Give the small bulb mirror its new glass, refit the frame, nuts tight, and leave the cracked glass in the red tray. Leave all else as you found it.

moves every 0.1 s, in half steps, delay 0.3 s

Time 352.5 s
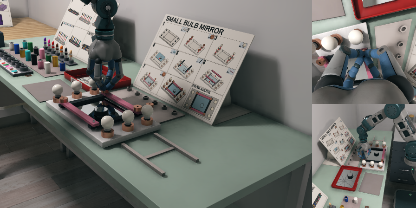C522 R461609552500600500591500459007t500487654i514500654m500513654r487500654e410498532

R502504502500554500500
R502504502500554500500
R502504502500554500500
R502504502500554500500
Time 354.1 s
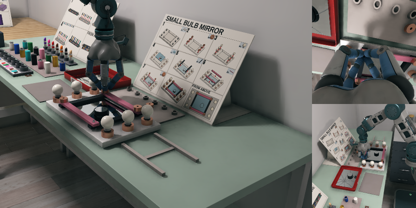C522 R461609552500600500508500400007t500487654i514500654m500513655r487500654e409498532

Rt500514492i476500484m500476484r523500484
Rt500503499i491500495m500491495r509500495
R500498500t500494503i505500502m500505502r494500502
R500478500t500492504i508500503m500508503r491500503
R506458499500496500500t500490504i509500504m500510504r490500504
R533444491500476500500t500495501i506500502m500506502r494500502
R566446482500454500500t500499500i502500501r498500501
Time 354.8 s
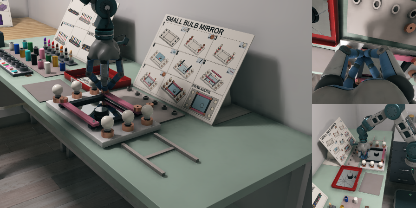C522 R461608552500600500507500400010t500485655i515500655m500514655r486500655e408497532

R594466476500442502500
R607488472500436502500
R613502472500434500500
R607512472500436500500
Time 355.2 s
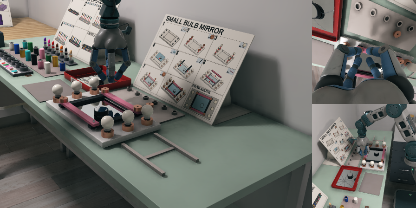C522 R471597550501600500530500405025t500478657i522500658m500522658r478500658e413497529

R584536478500444500500
R559558486502456498500
R529562494502476498500
R510550499500492498500
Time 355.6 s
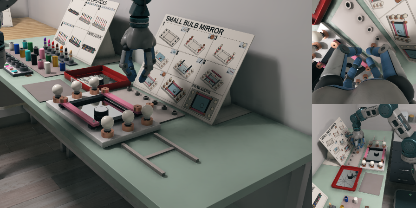C522 R494598544499600499570500429024t500478657i522500658m500522658r478500658e432506526

R500530500
hold
hold
hold
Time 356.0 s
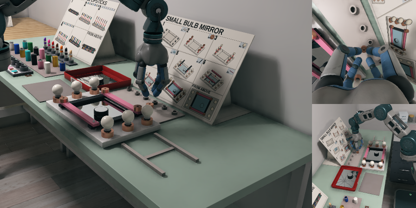C522 R500610543499600499581500441024t500478657i522500658m500522658r478500658e438512526

hold
hold
R500520498502500500500t500495500i505500500m500505500r495500500
R500540498
